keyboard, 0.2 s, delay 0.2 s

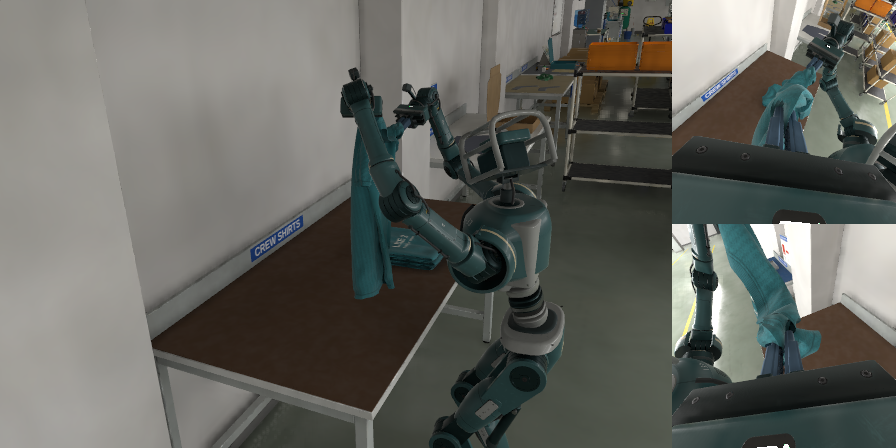R 182 414 1870, -59 41 -69, -76 -1 65, 4. L 72 320 1648, 15 47 87, 99 0 -17, 4. Base. Camera 1829, -2 37 93, 100 5 0

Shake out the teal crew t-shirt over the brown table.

R> a8 f18 s16 k3 q1 j2 z2 L> d5 r9 w7 i2 x4
